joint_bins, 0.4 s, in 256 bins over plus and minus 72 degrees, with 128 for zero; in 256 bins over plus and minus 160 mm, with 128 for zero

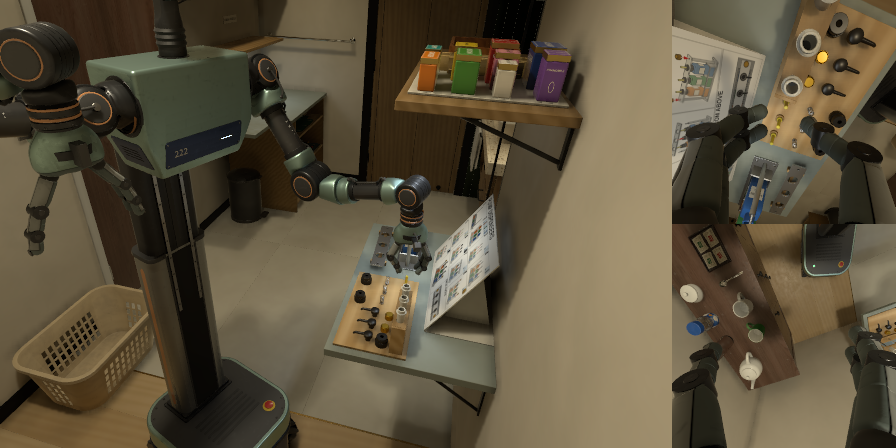R joints 27 100 126 -66 106 127, 332 -396 550, 0 0 -100, 0 100 0, 126, tips 0 -75 146, 12 74 147, -12 74 147. L joints 28 4 78 1 -103 35, 570 276 178, 5 4 -100, -81 -59 -6, 34, tips 0 26 146, 12 -25 147, -12 -25 147. Torso joints 897. Base. Camera 940 -649 882, -48 72 -51, 82 57 3

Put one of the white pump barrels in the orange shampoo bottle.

128 128 128 128 128 128 255 128 128 128 128 128 128 128 128 128 130 123 120 123 135 127 68 128 128 128 128 128 128 128 128 128 128 128 128 128
